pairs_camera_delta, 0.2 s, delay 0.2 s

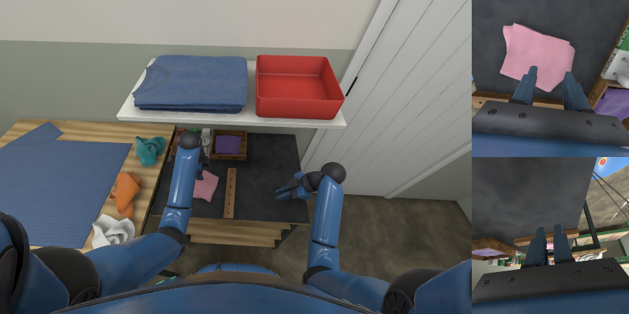R 177 151 759, -60 44 67, -5 81 -58, 15. L -153 68 826, 0 54 84, 5 -84 54, 43. Head 3 54. Camera 794, 0 -58 -81

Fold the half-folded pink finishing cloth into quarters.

L: position x=-1 y=+11 z=-4 rotation rx=+0.3 ry=+1.1 rz=+1.6 grip=-3 | head pan=+0.1 tilt=+0.0
